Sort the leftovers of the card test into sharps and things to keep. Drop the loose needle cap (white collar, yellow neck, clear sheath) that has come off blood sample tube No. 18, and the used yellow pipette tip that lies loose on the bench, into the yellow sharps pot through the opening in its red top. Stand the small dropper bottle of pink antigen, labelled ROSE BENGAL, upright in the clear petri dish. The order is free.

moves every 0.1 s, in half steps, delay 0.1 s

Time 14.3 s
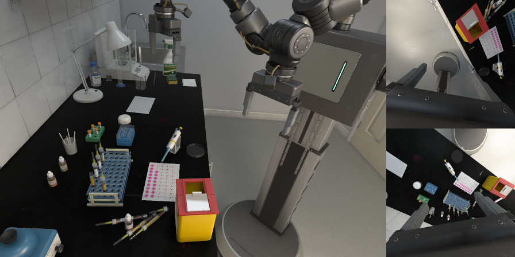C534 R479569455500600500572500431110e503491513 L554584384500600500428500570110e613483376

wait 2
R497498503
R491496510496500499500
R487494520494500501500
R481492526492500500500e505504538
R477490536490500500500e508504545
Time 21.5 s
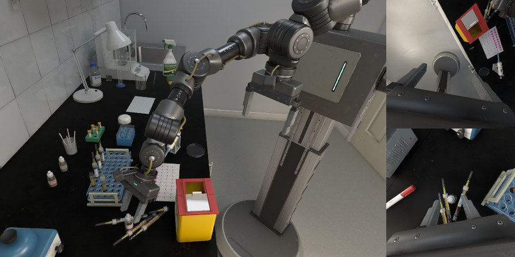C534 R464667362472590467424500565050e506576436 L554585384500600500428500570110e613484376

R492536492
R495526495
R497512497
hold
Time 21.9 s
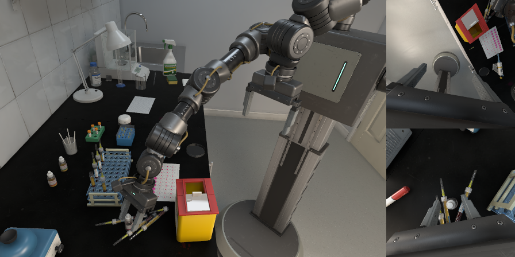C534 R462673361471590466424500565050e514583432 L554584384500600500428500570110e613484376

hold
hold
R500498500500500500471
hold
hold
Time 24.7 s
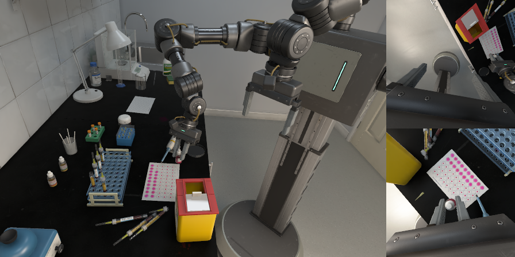C534 R501657430481593468411498546024e478559492 L554585384500600500428500570110e613484376

R560528603498490500500
R554532601496492501500
R544538597494492501500
R538540591492492500500
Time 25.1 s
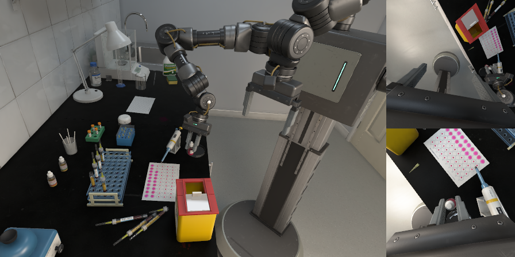C534 R512663450482592464409498541024e480569513 L554584384500600500428500570110e613484376

R525536574492492500500
R514530553494494501500
R507524532496496501500
R504520517
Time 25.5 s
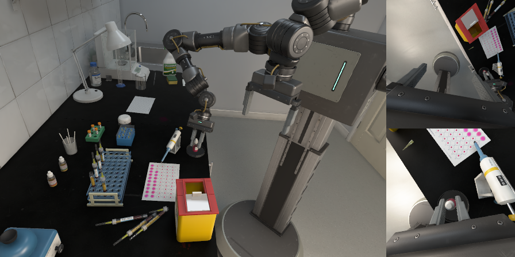C534 R516670462483590460407500537024e487576535 L554584384500600500428500570110e613484376

R502512507498498500500
hold
hold
R500502502500500500522
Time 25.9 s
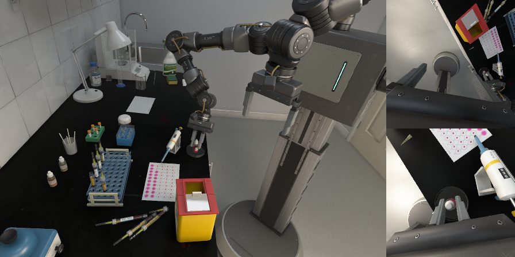C534 R516671463484590459407500537024e488577537 L554584384500600500428500570110e613484376

hold
R500500500
hold
hold
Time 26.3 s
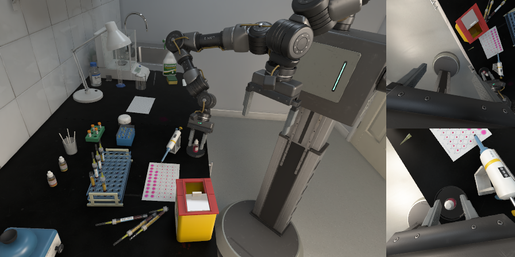C534 R516672463484590459407500537046e488577537 L554584384500600500428500570110e613484376

hold
R500490492501506496500
R498480483504512491500
R492474471510520484500e463464423
R488474464513526480500e460458402
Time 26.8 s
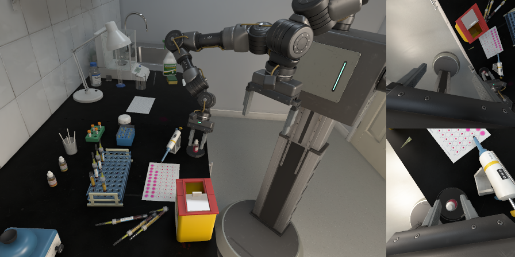C534 R516669461486591461409503541046e484574530 L554584384500600500428500570110e613484376

R485474459515530479500e463452390
R487476460516532477500
R488478458516532477500
R488478458516530477500
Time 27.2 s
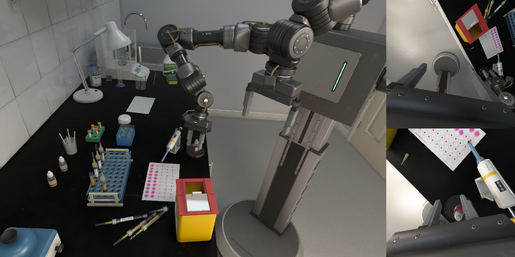C534 R513664453493596472420512559046e479566512 L554585383500600500428500570110e613484376

R488478454514530477500
R489480450514530477500
R492482447514530477500
R493482445513530479500
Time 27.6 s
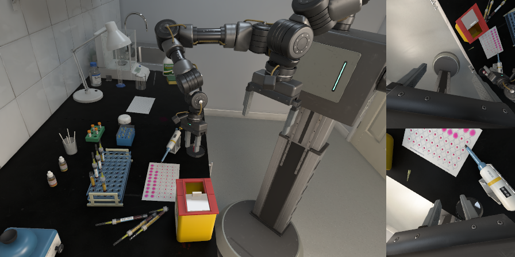C534 R511660444504598481437517576046e478560499 L554584384500600500428500570110e613484376

R495482443513530479500
R496484439512530476500e504484441
R499486436512530476500e507490446
R499490434512530476500e508500442
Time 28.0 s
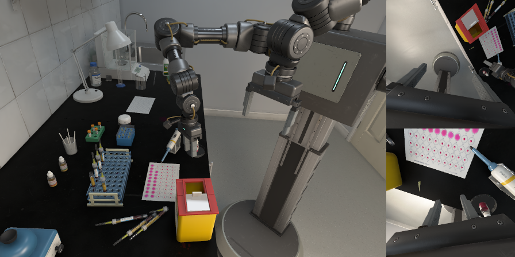C534 R510657432517598488457518588046e478557488 L554585384500600500428500570110e613484376

R504496431510530476500
R509504430510530476500
R515512436510528478500
R518516443510528478500
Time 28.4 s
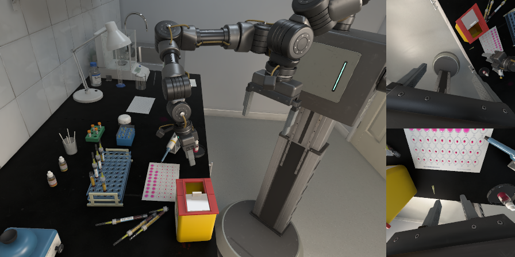C534 R511657419531595490479516596046e481560477 L554585384500600500428500570110e613484376

R519522455510530476500
R515520464510530478500
R510520474510530478500
R510518476511530478500
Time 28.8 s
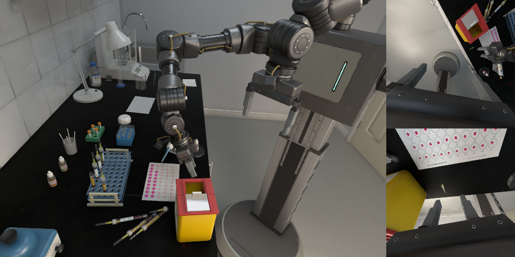C534 R514661410543590490501511599046e483568471 L554584384500600500428500570110e613484376

R507516479511528478500
R507514479509524481500
R506514483507518487500
R505512487504512491500
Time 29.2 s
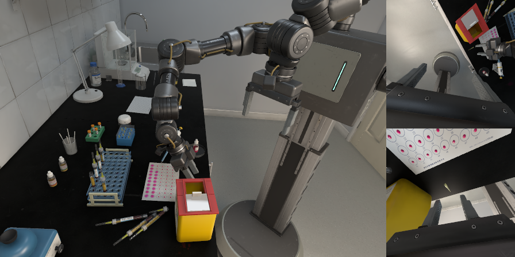C534 R515664406554583487520502598046e485574469 L554584384500600500428500570110e613484376

R502508492
R501506496500502498500
hold
R500500498
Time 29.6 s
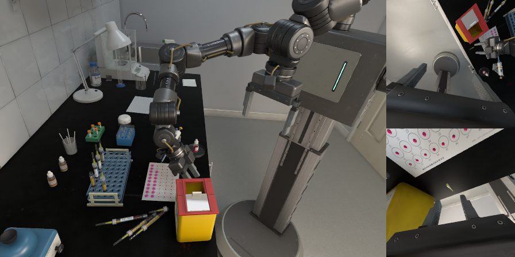C534 R516665404556582486524500597046e486575468 L554584384500600500428500570110e613484376

hold
hold
hold
R506520499500502500482
R513540497
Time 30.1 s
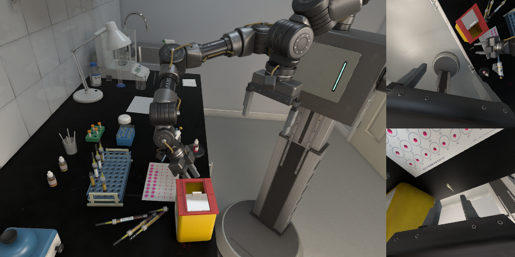C534 R516666404556582486524500597046e486576467 L554584384500600500428500570110e613484376

R515550496
R512546495
R509538496
R509526498
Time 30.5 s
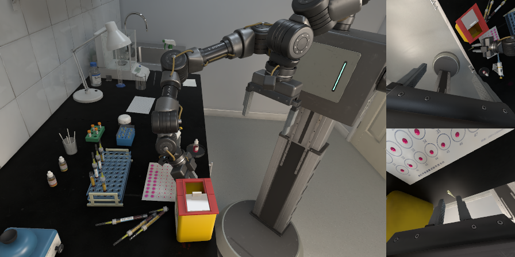C534 R518675403556582486525500597028e489582465 L554584384500600500428500570110e613484376

R504514499
hold
hold
hold
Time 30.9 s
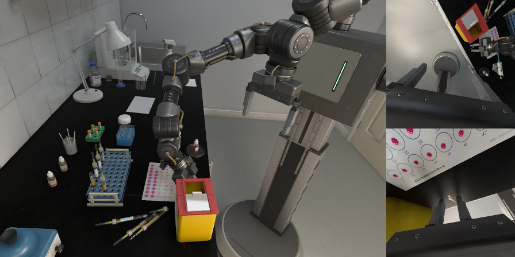C534 R519677403556582486525500597028e490583464 L554584384500600500428500570110e613484376

R500500500500500500472
hold
hold
hold
hold
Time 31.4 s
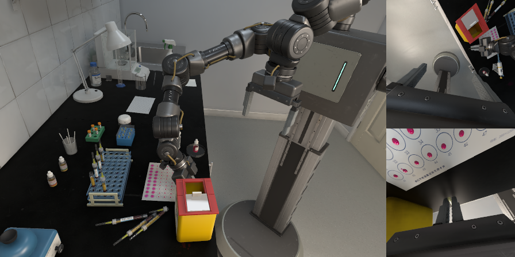C534 R519677403556582486525500597006e490583464 L554584384500600500428500570110e613484376

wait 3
R500484502500502502500
R498464501497502503500
R493436504494504509500e471454536
R490418506493504513500
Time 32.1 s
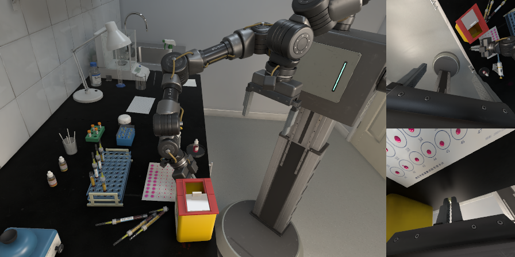C534 R519673403554583484526502597006e487579468 L554584384500600500428500570110e613484376

R488400505496506516500
R490394500502506519500
R491394487505506522500
R492396475508508525500
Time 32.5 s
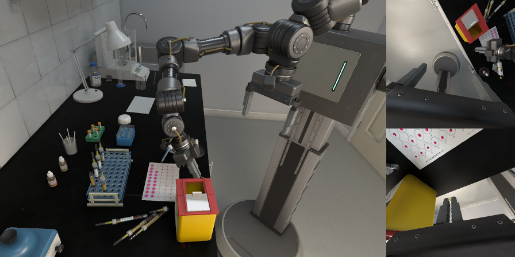C534 R516653404543588480529507595006e482565474 L554584384500600500428500570110e613484376

R493404459510510527500
R494414441509510529500e526416426
R493438420505510530500
R488462405500510533500
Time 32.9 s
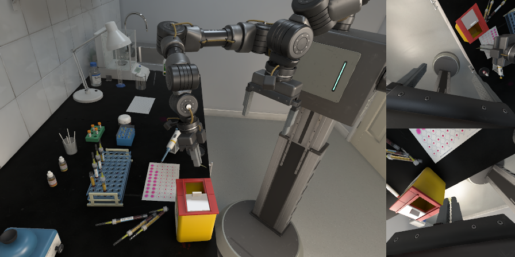C534 R515635395524596483534507594006e486550461 L554584384500600500428500570110e613483376

R489494411493510527500
R489514427491508520500
R490528454491504512500
R494526474492502508500
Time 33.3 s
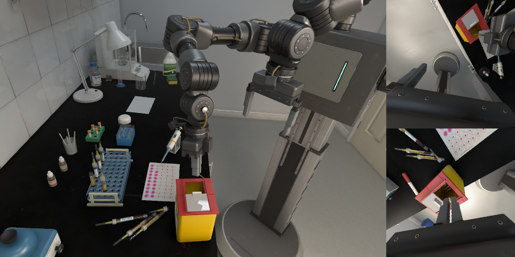C534 R513634378507598479538517591006e493549449 L554585383500600500428500570110e613483376

R497516489
hold
hold
hold
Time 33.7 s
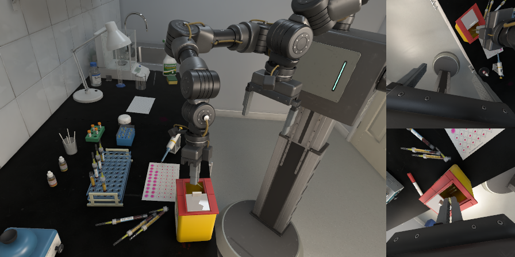C534 R512637376504597476538520590006e494551448 L554584384500600500428500570110e613483376

hold
R500500500500500500516
hold
hold
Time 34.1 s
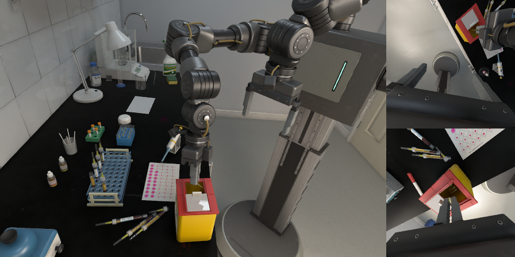C534 R512637376504597476538520590011e494551448 L554584384500600500428500570110e613483376

hold
hold
hold
hold
R483484502499492498500
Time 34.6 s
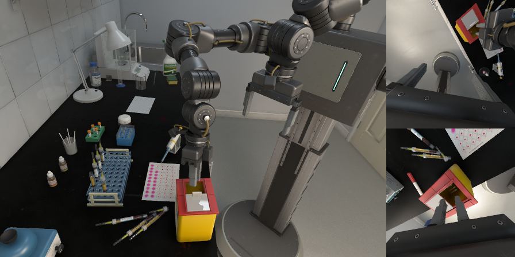C534 R512637376504597476538520590022e494551448 L554584384500600500428500570110e613483376

R465470502499484494500
R434468501498474489500
R416484500498466489500
R403512499498462489500 L500500500
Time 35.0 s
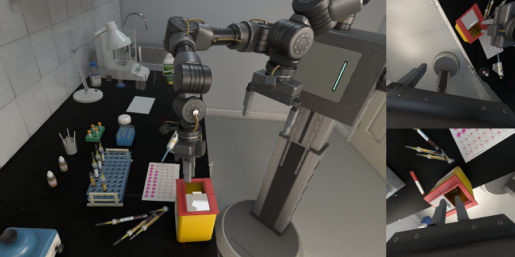C534 R503632376512597477527519594022e492548451 L554584384500600500428500570110e613483376

R408544498500460490500
R436578503498462489500
R465596508496466491500
R492604515496470491500
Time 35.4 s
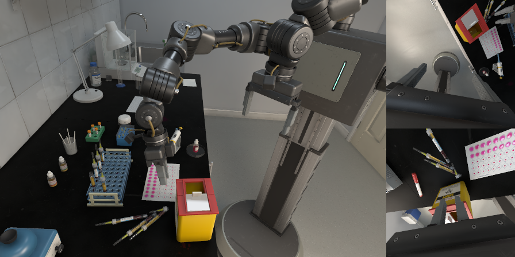C534 R487642376525595481503519598022e497557443 L554584384500600500428500570110e613483376

R506596516496474493500
R509572513496480493500
R506548508497488495500
R502526500
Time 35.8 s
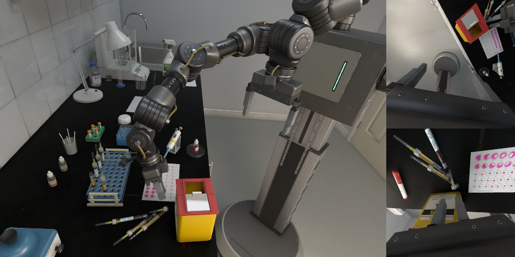C534 R488659379534593483488522597022e502569439 L554584384500600500428500570110e613483376

R502514500498498500500
R500506500
hold
hold
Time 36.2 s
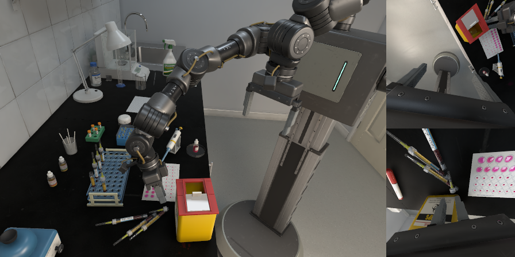C534 R488662379534592483486523596022e502571439 L554584384500600500428500570110e613483376

hold
hold
R502520499502504500504
R505542497502508500500
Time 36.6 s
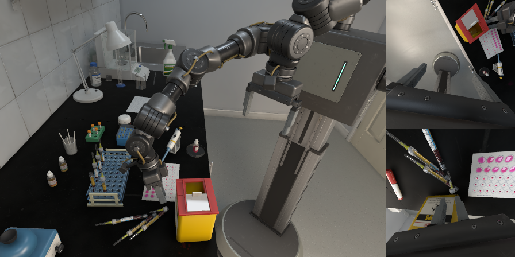C534 R488663379534592483487523597022e503571439 L554584384500600500428500570110e613483376

R509554496e521542491
R508548494500506500500
R505538495
R503528497
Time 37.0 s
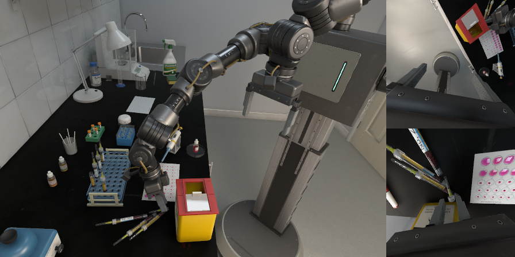C534 R490673378534592482491522597026e507579436 L554584384500600500428500570110e613484376

R502514499
R502506500
hold
hold
R500498500500500500497
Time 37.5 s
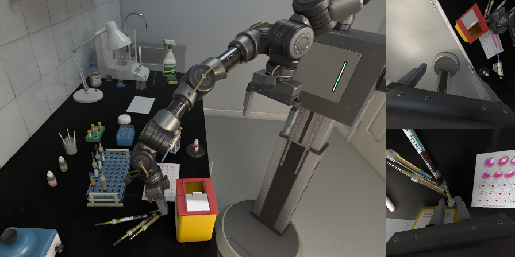C534 R490675378533593482491522597026e509581436 L554584384500600500428500570110e613484376

hold
hold
R500500500500500500497
hold
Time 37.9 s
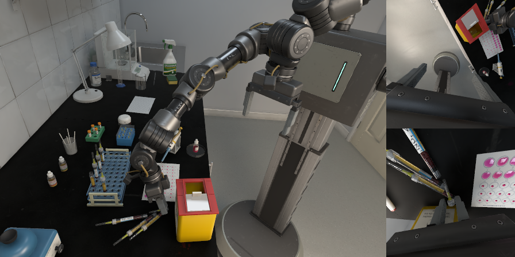C534 R490675378533593482491522597020e509581436 L554584384500600500428500570110e613484376

R500500500500500500497
hold
R500500500500500500497
hold
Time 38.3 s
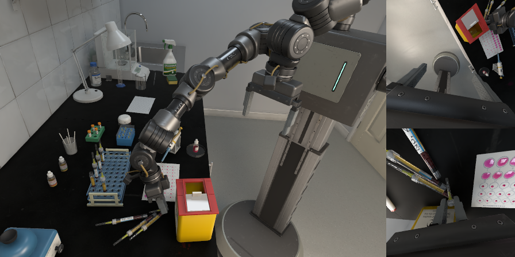C534 R490675378533593482491522597015e509581436 L554584384500600500428500570110e613484376

R502500500500500500497
hold
hold
hold
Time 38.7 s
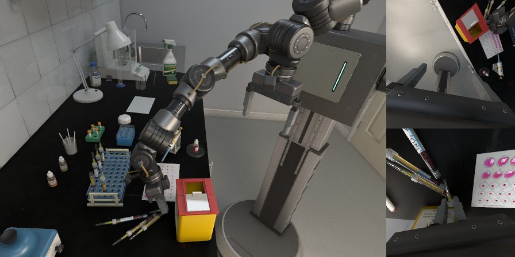C534 R490675378533593482491522597015e509581436 L554584384500600500428500570110e613484376

hold
R498482500
R498460501500502500500
R491430502500506498500
R488410505501512494500
R482396508503520488500
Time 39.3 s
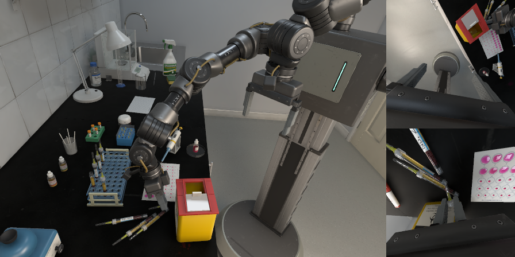C534 R489666378534592481494522597015e502571440 L554584384500600500428500570110e613484376

R483394512505524481500
R490396514506526475500
R503402513509526473500
R522408511507522469500
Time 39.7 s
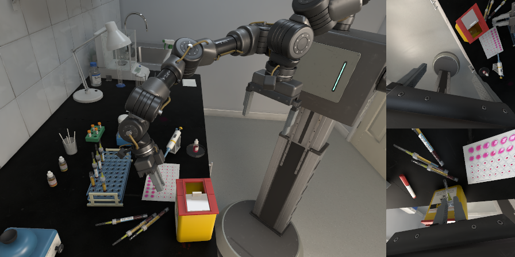C534 R486645381542588478513519597015e496560445 L554584384500600500428500570110e613484376

R537414509506518465500
R553424502505514462500
R564434497505512462500
R573454489503512462500
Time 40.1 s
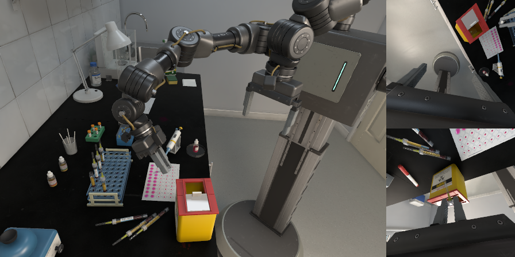C534 R494628382559577475528509595015e493555449 L554584384500600500428500570110e613484376

R574470485501514461500
R571490478501516463500
R563508476500516467500
R551526475499516471500
